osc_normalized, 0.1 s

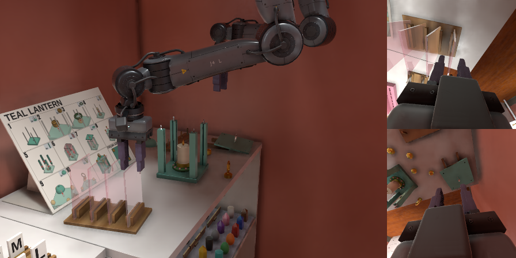R 280 -290 245, 0 0 -100, -16 -99 0, 40. L 281 343 160, 0 0 -100, -98 -17 0, 32. Base. Camera -208 1074 522, 39 -87 -30, -91 -40 0

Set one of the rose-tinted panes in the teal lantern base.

[0.000, 0.000, 0.000, 0.000, 0.000, 0.000, 0.14, 0.001, 0.000, -0.092, 0.000, 0.000, 0.000, 0.32, 0.000, 0.000, 0.000]
